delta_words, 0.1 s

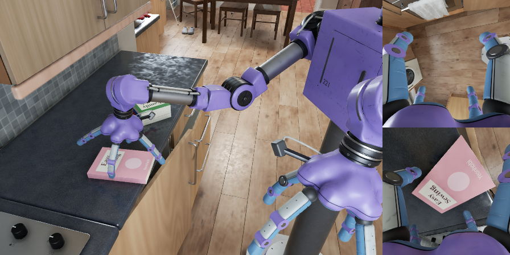R -243 682 762, -18 98 3, -14 0 -99, 159, tips 0 -89 179, 146 0 158, 0 89 179, -146 0 158. L 206 467 298, -27 95 -18, -36 7 93, 195, tips 0 110 179, 110 0 179, 0 -110 179, -110 0 179. Camera 740, 0 59 81, 100 0 0

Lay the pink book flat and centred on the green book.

R down 22 away 1 tipnear 1 tipright 2t500500500i500500500m500500500 L right 0
